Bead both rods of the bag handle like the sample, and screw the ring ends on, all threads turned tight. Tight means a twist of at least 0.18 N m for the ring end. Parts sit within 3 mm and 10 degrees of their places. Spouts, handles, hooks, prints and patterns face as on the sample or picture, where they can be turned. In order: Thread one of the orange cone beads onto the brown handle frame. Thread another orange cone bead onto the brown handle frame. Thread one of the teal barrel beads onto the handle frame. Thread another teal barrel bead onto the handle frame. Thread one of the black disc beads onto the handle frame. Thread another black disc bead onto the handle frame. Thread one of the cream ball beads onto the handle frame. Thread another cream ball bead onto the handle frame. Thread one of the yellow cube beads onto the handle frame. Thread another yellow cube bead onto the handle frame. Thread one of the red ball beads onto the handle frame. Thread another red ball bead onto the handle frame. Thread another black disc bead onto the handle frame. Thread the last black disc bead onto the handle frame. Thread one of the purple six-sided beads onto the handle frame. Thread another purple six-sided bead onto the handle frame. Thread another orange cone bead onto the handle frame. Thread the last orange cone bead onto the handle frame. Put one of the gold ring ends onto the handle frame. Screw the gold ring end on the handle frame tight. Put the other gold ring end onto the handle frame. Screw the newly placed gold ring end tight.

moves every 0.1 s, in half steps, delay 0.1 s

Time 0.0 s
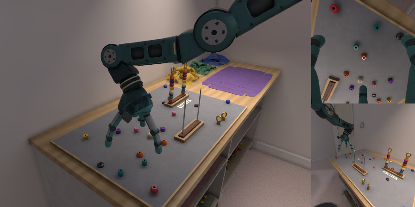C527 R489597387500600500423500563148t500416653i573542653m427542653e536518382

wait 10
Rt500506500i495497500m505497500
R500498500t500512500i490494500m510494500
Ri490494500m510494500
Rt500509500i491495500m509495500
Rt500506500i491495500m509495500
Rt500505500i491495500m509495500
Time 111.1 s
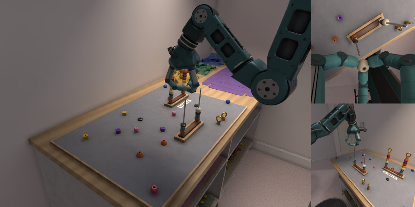C527 R530575427517598508598484488019t500482636i516509636m485508637e578551382

hold
hold
R500514500
R499526499
R499530499i497497498m503497497
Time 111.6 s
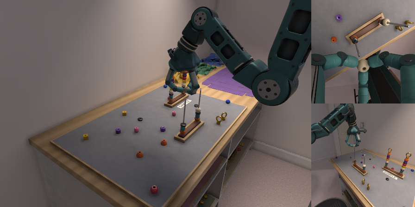C527 R530578427518598508598483488019t500482636i516509636m485508637e579551381

R499524501
R500518500
R500516500
R500516500i497497498m503497498
R500520500i497497498m503497498
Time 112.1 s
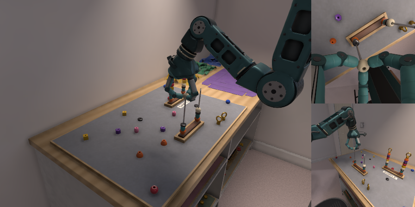C527 R530583427518598508598483488019t500482636i516509636m485509636e581551380

R500532500i497497498m503497498
R500546500i497497498m503497498
R500566500i497497498m503497498
R500578500i497497498m503497498
R500572500i497497498m503497498
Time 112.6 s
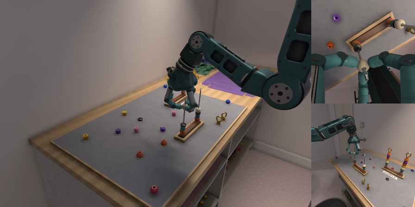C527 R530597427518598508598483488019t500482636i515509636m485509636e584551377

R500556500i497497498m503496498
R500530500i497497498m503496498
R500510500i497497498m503496498
Ri498497498m503496498
Ri498497498m503496498
Ri498498498m502497498
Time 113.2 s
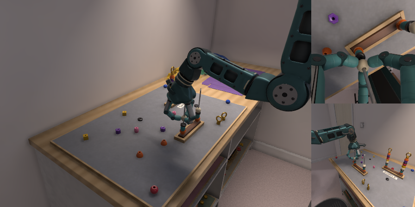C527 R530604427518598508598483488019t500482636i515509636m485509636e585551376

R500498500t500501500i499499500m501499500
R500494500t500499500i501500500m499500500
R500480500t500498500i501501500m499501500
R500462500500502503500t500498500i502501500m498501500
R501432501500506506500t500497500i502501500m498501500
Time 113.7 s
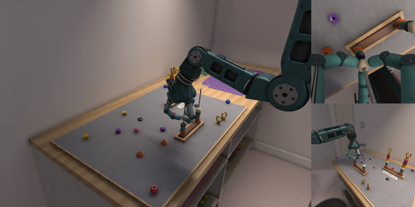C527 R530601427517598508598484488022t500480636i517510636m484509637e585551376

R500408500498508507500t500494500i505503500m494503500
R489402502498508507500t500495500
R476414506500508506500
R450438513500510506500
R427462517499510508500
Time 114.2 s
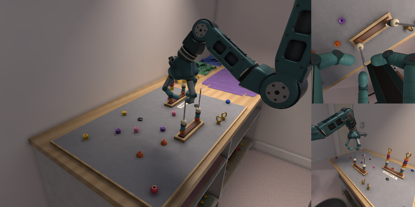C527 R528581428512599507598490482033t500475636i521512636m479512637e581551379

R408486523499510508500
R399502528499510508500
R397512532499510508500
R400516538499510511500
R406518551499510511500
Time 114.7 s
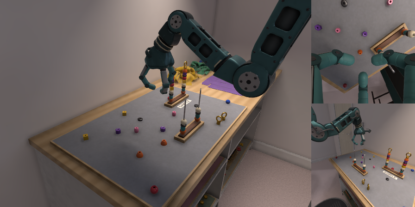C527 R502578435505600505596497473034t500474636i522513636m478513637e563547392

R413518561501510510500
R421518573502510511500
R427518581502510511500
R435518587501512513500
R442518589501512513500
